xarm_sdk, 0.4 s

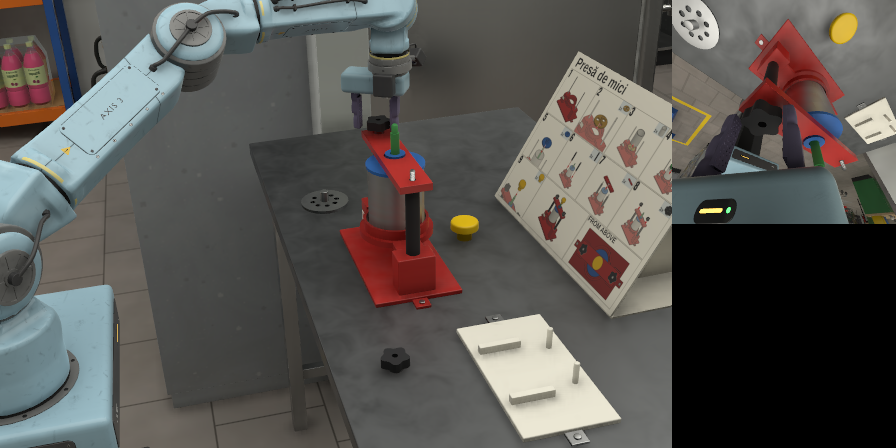R 657 331 206, -1 0 -100, 85 -53 0, 50. Base. Camera 309 -951 736, 17 87 -47, 97 -22 -5
arm.set_servo_cartesian([656.9, 331.3, 206.3, -179.7, 0.2, 58.1])
arm.set_gripper_position(596)
base.move(0.0, 0.0, 0.0)

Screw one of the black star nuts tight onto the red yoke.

arm.set_servo_cartesian([660.6, 347.9, 206.4, -179.4, -0.2, 103.1])
